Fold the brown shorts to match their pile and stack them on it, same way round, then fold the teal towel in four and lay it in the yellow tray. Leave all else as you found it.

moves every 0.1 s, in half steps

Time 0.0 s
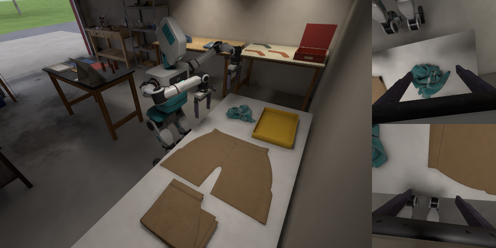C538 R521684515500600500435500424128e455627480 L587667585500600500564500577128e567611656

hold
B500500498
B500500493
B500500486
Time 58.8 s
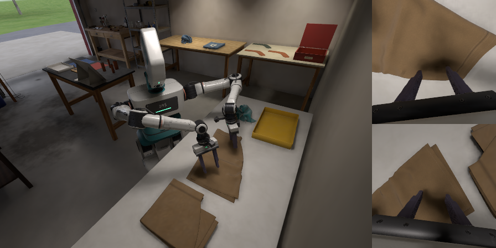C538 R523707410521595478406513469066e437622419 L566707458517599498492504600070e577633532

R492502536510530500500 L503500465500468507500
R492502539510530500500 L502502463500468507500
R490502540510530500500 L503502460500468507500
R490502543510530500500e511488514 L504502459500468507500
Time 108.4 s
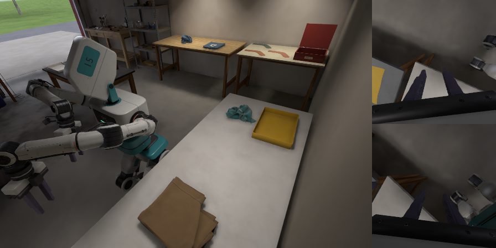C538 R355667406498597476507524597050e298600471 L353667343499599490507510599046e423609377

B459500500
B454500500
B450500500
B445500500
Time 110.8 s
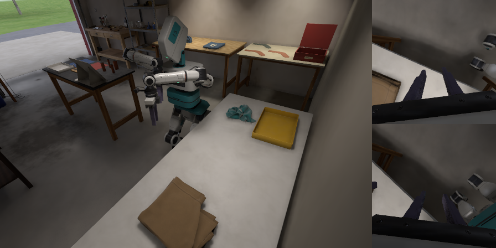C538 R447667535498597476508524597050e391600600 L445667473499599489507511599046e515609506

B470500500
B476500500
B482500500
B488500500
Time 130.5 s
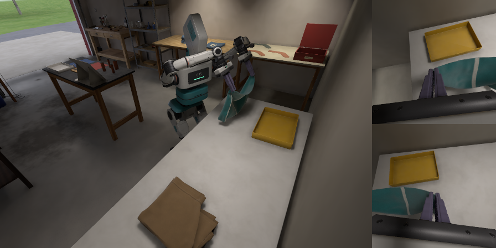C538 R572644518543585469426513434007e472602522 L621644575543585469438502421004e622607662

hold
hold
hold
hold
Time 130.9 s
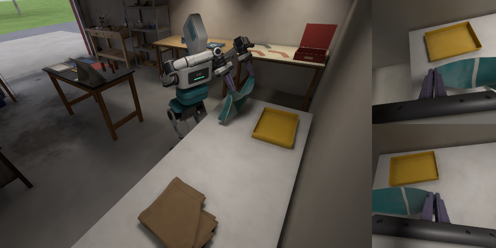C538 R572644518543585469426513434007e472602522 L621644575543585469438502421004e622607662

hold
hold
hold
hold
hold
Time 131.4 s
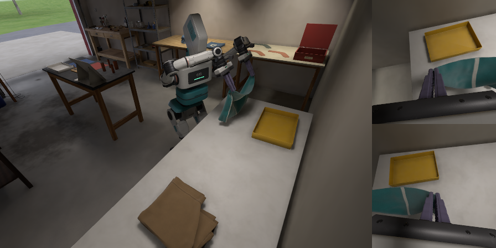C538 R572644518543585469426513434007e472602522 L621644575543585469438502421004e622607662

R505496494497496500500 L506498505497498500500
R510494487494492499500 L514496509496498498500
R518492481489488498500 L524492515494498495500
R522490476485486496500 L528490521494496492500
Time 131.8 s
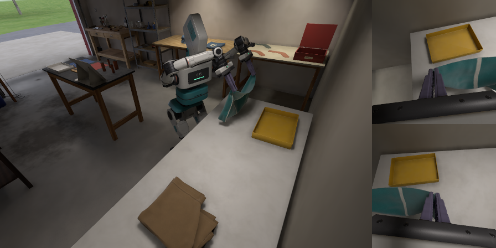C538 R574643516545583467430510430007e472603522 L624643577544583467439501421004e623610665

R522490476486486498500 L528490521494496492500
R519492478488488497500 L523492517495496494500
R514496485490492497500 L517494512496496495500e508520511
R507496490494494499500 L510494507498498497500e508516504
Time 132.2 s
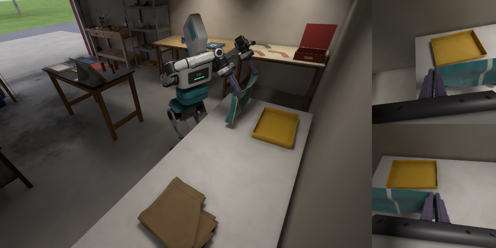C538 R578641511549579464436505424007e473604522 L630641581549579464441500419004e624615669

R504496495497496500500 L506498505499498498500e504510502
hold
hold
L499500498500500500500
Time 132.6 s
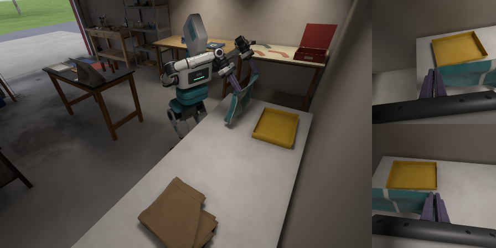C538 R579641510550579463437504423007e473604522 L630641581550579464441500419004e625616669

hold
L500500500
hold
hold
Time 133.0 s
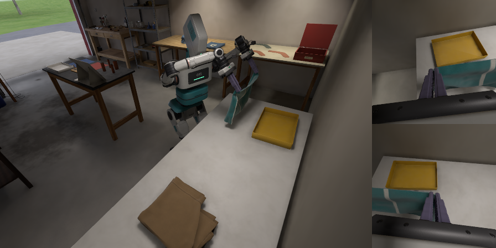C538 R579641510550579463437504423007e473604522 L630641581550579464441500419004e625616669

hold
hold
hold
hold
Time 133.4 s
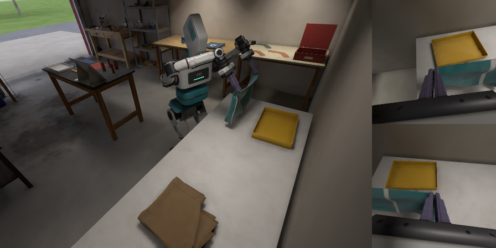C538 R579641510550579463437504423007e473604522 L630641581550579464441500419004e625616669

hold
hold
hold
hold
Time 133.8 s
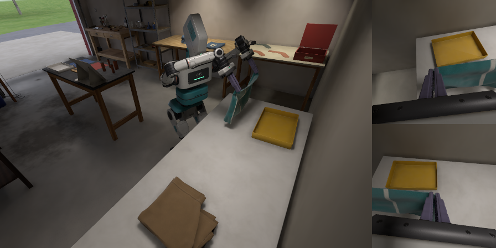C538 R579641510550579463437504423007e473604522 L630641581550579464441500419004e625616669

hold
hold
hold
hold
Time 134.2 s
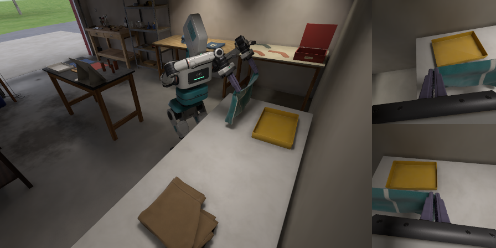C538 R579641510550579463437504423007e473604522 L630641581550579464441500419004e625616669

hold
hold
hold
hold
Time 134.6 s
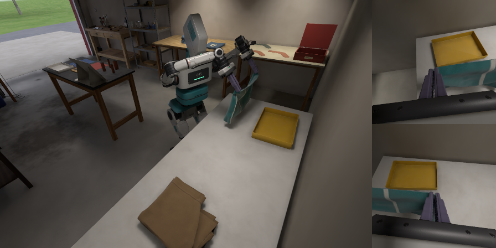C538 R579641510550579463437504423007e473604522 L630641581550579464441500419004e625616669

R499500498 L500500497
R498500497500500500500 L499500496 B500500502
R495500496 L499500496500500500500 B500500505
R496500498 L499498496 B500500507
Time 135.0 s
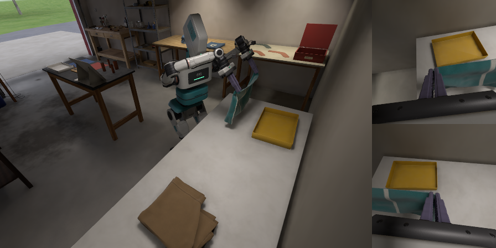C538 R579641510550579464437504423007e473604521 L631641581550579464441500419004e625616670

R493500498498502501500 L497498492500502500500 B500500509
R490500493 L496500488 B500500511
R487500490500502500500 L495500486500504500500 B500500513
R483500488500504500500 L494500482 B500500515
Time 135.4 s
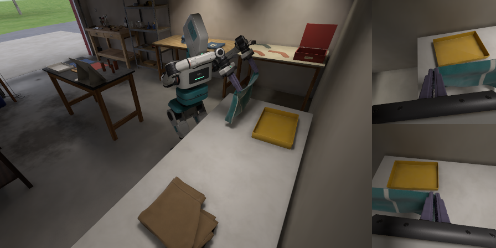C538 R581641512550579464438504422007e475604520 L631641583550579465442500418004e623615672

R479500486500504500500 L493500478498504501500 B500500517
R478500484500504500500 L492500473500506500500 B500500518
R476500481500506500500 L491500472500506500500 B500500519
R472500479500506500500 L490500467499506498500 B500500520
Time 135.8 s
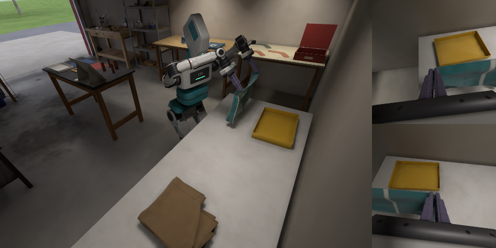C538 R582641512551579465439504421007e477604517 L632641585550579465443500418004e621612675

R470500480500506503500e475494497 L489500466499506498500 B500500522
R469498479500508503500 L488500464500508500500 B500500523
R467498477500508500500 L489500463498508501500 B500500523
R467500473500508500500 L489500458498508501500 B500500523
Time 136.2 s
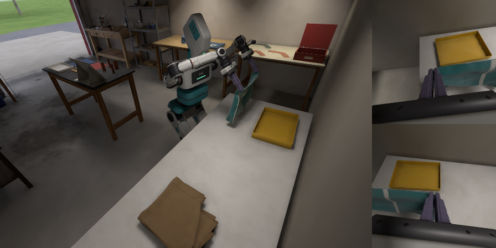C538 R583641513551579465439504421007e479604515 L632641586551579466444500417004e617609678

R464500472500508500500 L487498457500508500500 B500500523
R463500475500508500500 L487500460500510500500 B500500524
R465500474498508501500 L487500460499510498500e497484477 B500500523
R465500474498508501500 L487500460500508500500 B500500523
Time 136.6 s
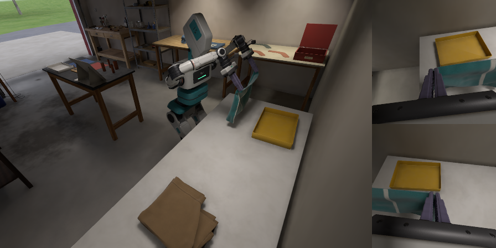C538 R583641513551579465440504420007e480604511 L632641586551579465444500417004e613606680

R465500474500508500500 L486500458500508500500 B500500522
R465500474500508500500 L489500458498508501500 B500500521
R465500474500508503500 L490500460500508500500 B500500520
R468500474500508503500 L488500461500508500500 B500500518
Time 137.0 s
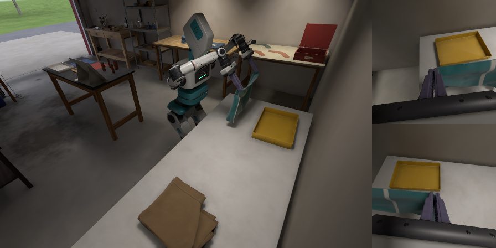C538 R583641513551579465439504421007e482606508 L632641586551579466444500417004e610604681

R470500477500506500500 L488500464499508498500 B500500517
R472500479500506500500 L490500467499506498500 B500500515
R474500482500506500500e475500497 L490498470500506500500 B500500514
R477500483500506500500 L492500473498506501500 B500500512
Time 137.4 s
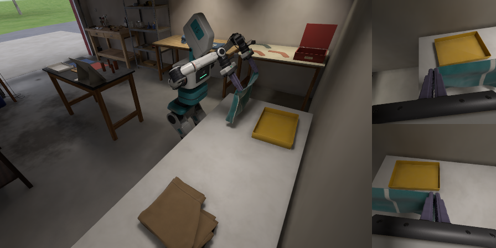C538 R582641512551579465439504421007e482606505 L632641585551579465443500418004e608602681

R478500484500504500500 L492500476498506501500 B500500509
R482500486498504501500 L494500479500504500500e496490485 B500500507
R484500489 L496500481 B500500505
R488500491500502500500 L498498487500502500500 B500500503
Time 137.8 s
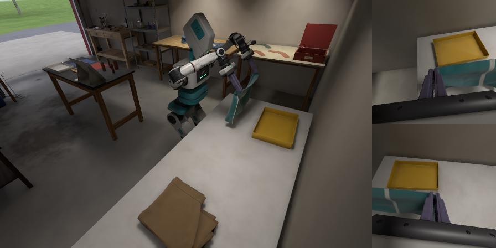C538 R580641511550579464438504422007e481607504 L631641583550579465442500418004e606601680

R490498493500502500500 L497498490
R494498495 L497500492500502500500
R496500498 L496500495
R496502498500500500500 L499500496
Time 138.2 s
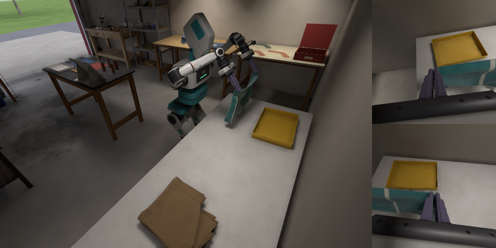C538 R579641510550579464437504422007e480607504 L630641581550579464441500419004e606601679

hold
L500500500
hold
hold
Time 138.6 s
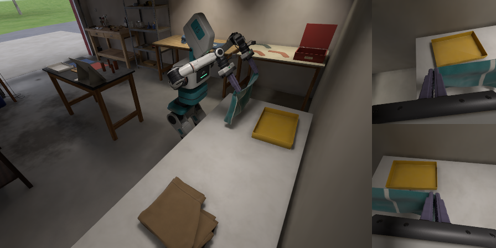C538 R579641510550579464437504423007e480608504 L630641581550579464441500419004e606600679

L500500500
hold
hold
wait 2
R510500493 L510500493
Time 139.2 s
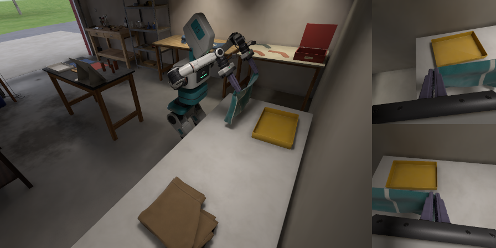C538 R579641510550579464437504423007e480608504 L631641581550579464441500419004e606600679

R521500484499500498500 L524500485499500498500
R538500474498498497500 L538500474498500497500
R547498467495498496500 L547500467496500495500
R552500463494500495500 L553500465495500494500
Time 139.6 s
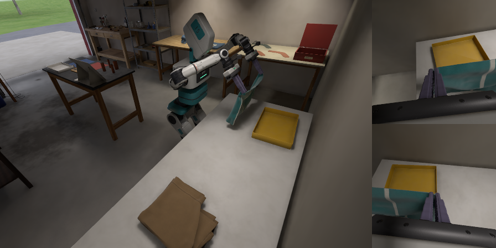C538 R587641504551577462437504422007e484608504 L639641574551577463441500419004e608602674

R555500463495498494500 L553500465495500494500
R555500463494498492500 L553500465494500492500
R548504464493498490500 L550504467493498490500
R530524480 L530522480e506508491
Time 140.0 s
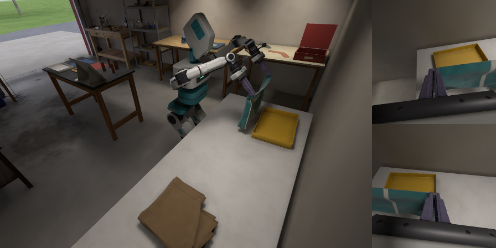C538 R598642496555573460438504422007e490611504 L650642567555573460441500419004e610604669

R508544494e497512492 L508542494498500497500e505510504
R491554504498500501500 L492554506500500500500e508514511
R482556513501500504500 L482560513504500505500e508514511
R474558519506498508500 L473556518506500508500
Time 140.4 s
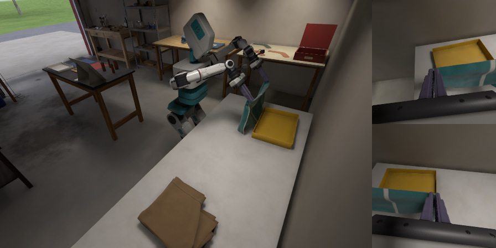C538 R596654498554574460438503422007e489613502 L648654568554574460441500419004e612607670

R467554523508498511500 L468554524508500511500
R461548525507500512500 L462548526508500511500
R457542530507500512500 L457544530507498512500
R456540531508500511500 L457540533507498512500
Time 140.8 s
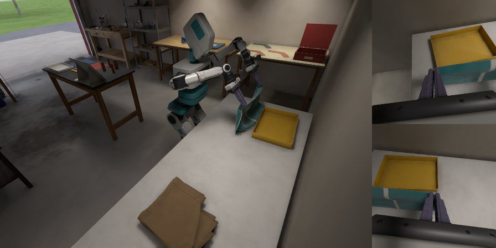C538 R588664504548580465437503422007e486616500 L640665575548580465441500419004e613609673

R454538532508498511500 L454536532507500510500
R454536532506498511500 L451534532507500510500
R451534532506500511500 L453534533508500511500e498498514
R451536532507500512500 L454534532508500511500e497498512
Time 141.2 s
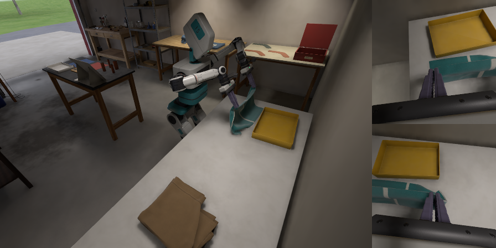C538 R577672511542585469437503422007e482618499 L629672582542585469441500419004e613610676

R454536532507500512500 L454536532508498511500e498500511
R454538532507500512500 L454538532508498511500
R454538532510498513500 L454538532508500514500
R454540532511498514500e490504497 L454540532509500516500
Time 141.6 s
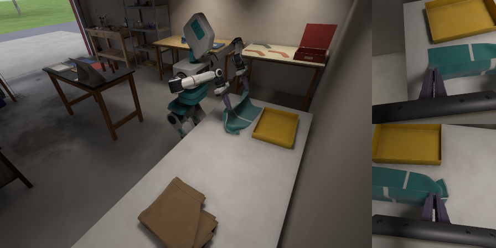C538 R568681518535590475438503422007e479620498 L619681589534591475441500419004e613611679

R454540532509500516500 L454540532511500514500
R456538531509500516500 L454540532511500514500
R453538531509500516500 L454540532511500514500
R451536532509500516500 L454538532511498514500
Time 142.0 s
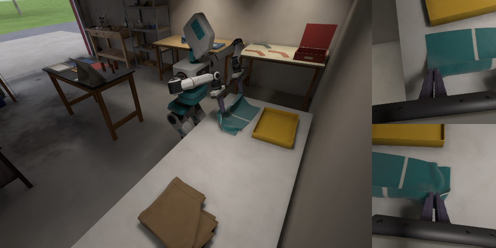C538 R558689525525595482437502423007e478622497 L609690597525595482441500419004e614613679

R453536533509498516500 L453536533509498516500
R453536533512498516500 L453534533509500516500
R451534535509500516500e496506498 L451532535511500514500e501504502
R448530534509500516500e497502500 L449530536511500514500e500502500
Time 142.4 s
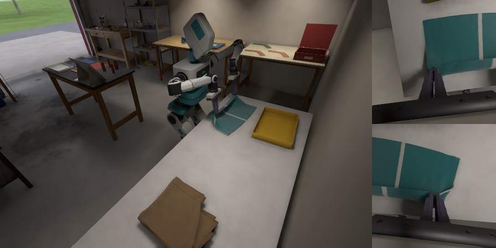C538 R547697533514598489437501422007e477624496 L599697604514598490441500419004e615615680

R451526535510500517500e498502497 L451526535509500516500
R456522531509500516500 L454522532509498516500
R462518526507500512500 L462518526510500513500
R470512520506500508500 L472512519507500510500
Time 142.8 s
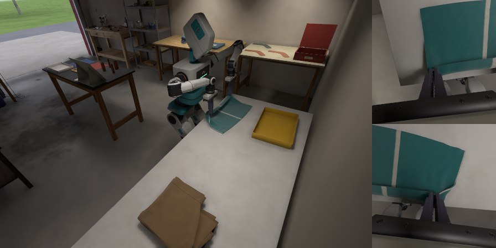C538 R538701540505600496437500423007e477625496 L590701611505600497441500419004e616617680

R481508512505500506500 L480508513505500506500
R490504507 L490504507
hold
hold
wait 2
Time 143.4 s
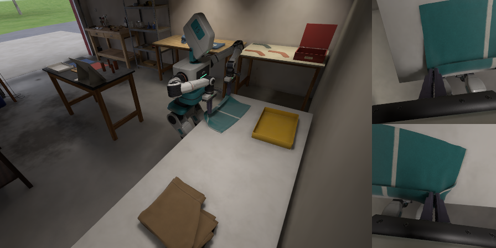C538 R536702541503600498437500423007e476626496 L588702612503600498441500419004e616617680

R505492494 L507492492
R512482489499502498500 L515482486499500498500
R518470481498504497500 L525472476498500497500
R523464475496504495500 L533466467496500495500
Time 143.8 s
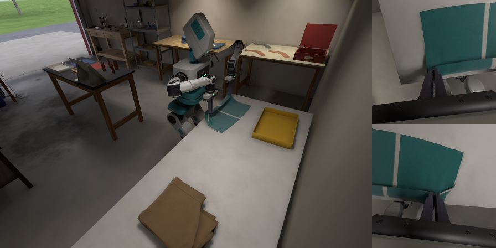C538 R539698539504600497435501424007e476625496 L591699609504600497441500419004e616616679

R530468470496504495500 L539468463495502494500
R533476467494504495500 L543474460495502494500
R533488465495504496500 L545486456e499490476
R535498463498506497500 L545498456498500497500
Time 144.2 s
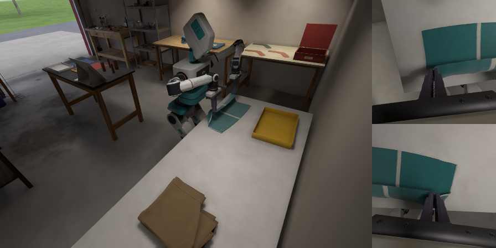C538 R545693532508600494433501426007e476624496 L600693600507600495440500420004e615614675

R535506463499506498500e510500500 L545506456
R535510463e513498500 L546510458499502498500
R535512463500504500500 L546512458
R533516465500506500500 L543516457
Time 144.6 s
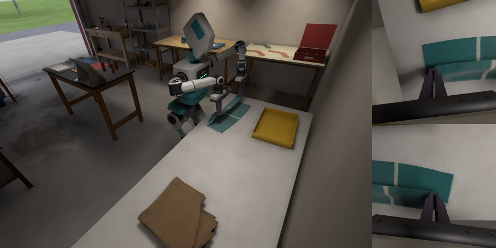C538 R553695523508600494431501428007e479624496 L610695591508600494439500421004e617616668

R533520465500506500500 L541522459500502500500
R533526467501504502500 L539526463502502503500
R529536473504502505500 L536536468504502505500
R525542476502502506500 L529542473502502503500
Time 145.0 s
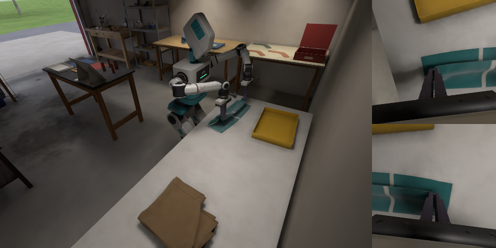C538 R560701516506600496429501429007e485628496 L618701582505600496438500422004e618621658

R520542480501502504500 L523542477501500502500
R516536485502502503500 L520536483501500502500
R512528489 L513528488501502502500
R507518492 L508518494500500503500
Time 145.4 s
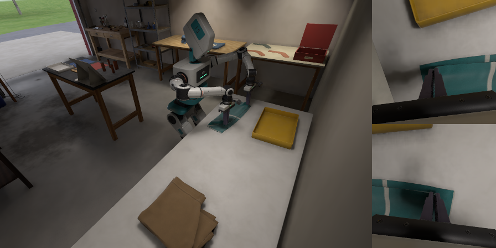C538 R563709513503600498428501430007e489631496 L622709578503600498437501422004e619626653

R503508498 L503508498
R500502500500502500500 L502502499500500500500
R500500500
hold
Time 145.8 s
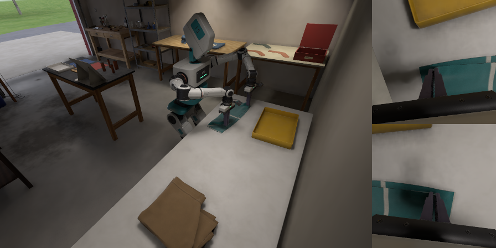C538 R564710512503600498428501430007e489632495 L623710578503600498437500422004e619627652

hold
hold
hold
R503496500495502504500 L501500502
R507492502490502507500e530480513 L505500504
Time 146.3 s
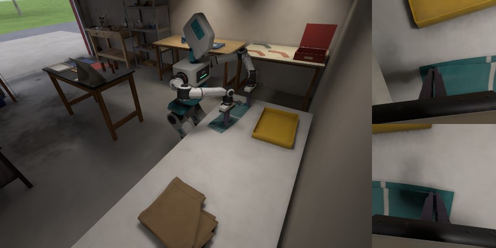C538 R564710512501600496428498431007e491631496 L623710578503600498437500422004e619627652

R510486503484502512500 L511500504501500502500
R508484504480502517500 L514500505
R510486503477500520500 L511500504
R507490502476500518500 L508500504501500502500
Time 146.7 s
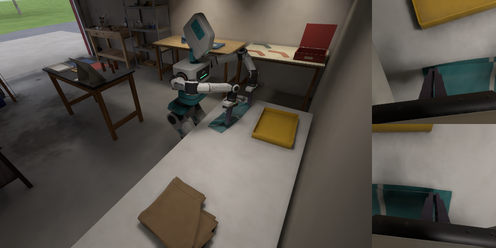C538 R566707513489598482429479433007e502626501 L625710579502600499437500422004e619627653

R504494502476500518500 L504502502
R502496503478500517500 L500504500
R501498502478500517500 L502508499501500502500
R501498502478500517500 L500512500
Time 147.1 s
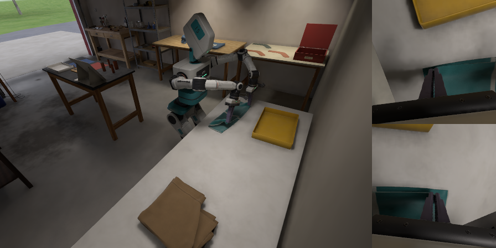C538 R567706514476591466433460438007e514624508 L626712579501600500437500422004e619628652

R501500502479500516500 L500514500
R500502500482500513500 L500512500
R499502498487500510500 L500510500
R499502498492500506500 L500506500501500502500
